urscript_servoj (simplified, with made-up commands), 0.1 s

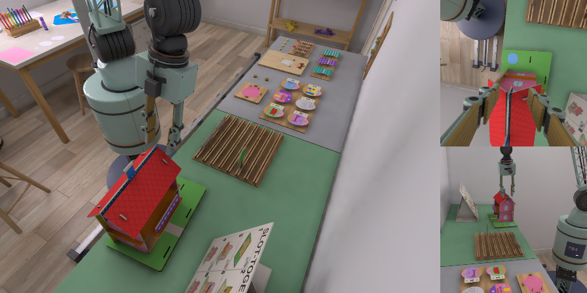R joints 86 17 122 -19 44 -102, -7 -569 272, -23 1 -97, 50 -86 -13, 59. Torso joints 72. Base. Camera -133 -1080 790, 37 57 -73, 85 -52 2
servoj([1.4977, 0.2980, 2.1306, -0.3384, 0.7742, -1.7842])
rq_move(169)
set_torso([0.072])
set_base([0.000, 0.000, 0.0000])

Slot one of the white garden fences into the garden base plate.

servoj([1.3758, 0.3051, 2.1958, -0.4266, 0.7597, -1.5741])
rq_move(227)
set_base([0.000, 0.000, -0.0003])
